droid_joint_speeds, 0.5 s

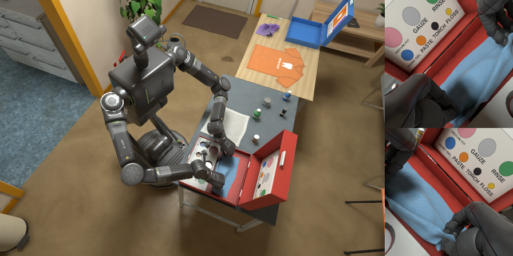R joints 72 33 -90 84 -126 44 -146, 565 -92 802, 0 1 -100, 86 50 0, 0, tips 16 41 122, 20 56 125, 4 56 125, -13 52 122, -28 54 109. L joints 53 26 -71 97 20 -78 69, 517 76 795, 1 1 -100, -100 -4 -1, 0, tips 14 -43 124, 22 -50 125, 4 -49 125, -13 -47 122, -28 -49 109. Torso joints 291. Base. Camera 657 -475 1949, -30 43 -85, 78 62 3

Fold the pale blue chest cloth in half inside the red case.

[0.06, -0.02, 0.02, -0.02, 0.07, 0.04, -0.04, 1.00, 0.000, 0.000, 0.000, 0.000, 0.000, 0.000, 0.000, 0.000, 0.000, 0.000, 0.000, 0.000, 0.000, 0.000, 0.000, 0.05, 0.00, 0.04, 0.00, 0.06, -0.04, -0.05, 1.00, -0.002, 0.016, 0.005, 0.000, -0.013, 0.002, -0.001, -0.007, 0.002, 0.000, -0.006, 0.000, 0.000, -0.008, 0.000, 0.000, 0.000, 0.000, 0.000]
